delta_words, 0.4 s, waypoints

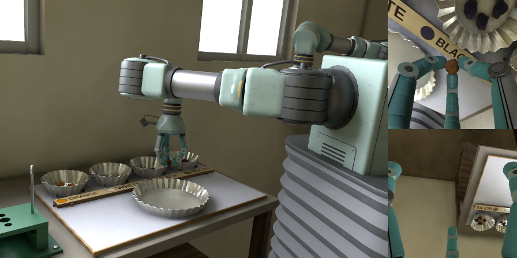R 346 209 1183, 0 100 0, -95 0 -32, 142, tips 0 -82 147, 71 41 147, -71 41 147. L -45 389 1125, 1 100 -9, -31 9 95, 18, tips 0 17 146, 15 -9 146, -14 -8 146. Base. Camera 468, 2 24 97, 100 -9 0

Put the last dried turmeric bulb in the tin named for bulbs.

R right 0 tipaway 0 L right 33 down 5 away 101 tipnear 2 tipright 1 close 15t500494497i493504497m506503497 B500500500
